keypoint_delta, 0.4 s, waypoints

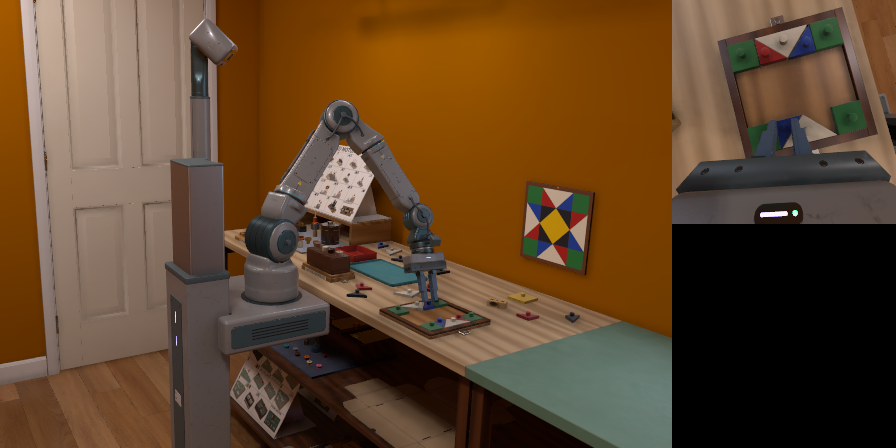R 272 565 1697, 15 92 -36, -92 -1 -39, 20. Base. Camera 604, 1 21 98, 100 -2 0

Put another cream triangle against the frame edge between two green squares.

R492468544506500506509500501 B500500500
